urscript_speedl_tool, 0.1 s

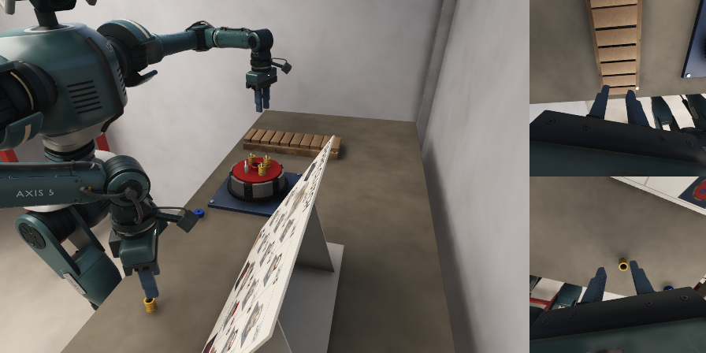R -214 468 423, -1 100 0, 22 0 -97, 42. L -18 393 1094, 0 100 0, -56 0 -83, 30. Base. Camera 531, -2 52 85, 100 3 0

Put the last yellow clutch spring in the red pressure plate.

speedl(in_tool([-0.016, 0.026, 0.003, 0.00, 0.00, 0.00]), a=5) # right
rq_move(158) # right
speedl(in_tool([0.000, 0.000, 0.000, 0.00, 0.00, 0.00]), a=5) # left
rq_move(186) # left
set_base([0.000, 0.000, 0.00])
